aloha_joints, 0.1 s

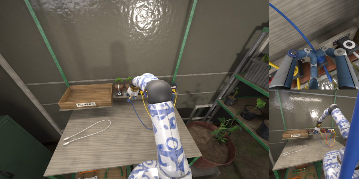R joints -8 38 0 84 8 31 -32, 695 102 195, 45 12 -89, 72 53 44, 0, tips 0 -2 131, 10 6 131, -8 3 131. Torso joints 578. Base. Camera 22 143 795, 78 -8 -62, -10 -99 0
[-0.136, 0.672, -0.005, 1.465, 0.134, 0.533, -0.565, 0.00, 0.000, -0.002, 0.131, 0.010, 0.006, 0.131, -0.008, 0.003, 0.131, 0.578, 0.000, 0.000, 0.000]

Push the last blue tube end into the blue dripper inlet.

[-0.139, 0.673, -0.010, 1.460, 0.133, 0.533, -0.556, 0.16, 0.000, 0.021, 0.111, -0.016, -0.009, 0.103, 0.018, -0.010, 0.102, 0.578, 0.000, 0.000, 0.000]
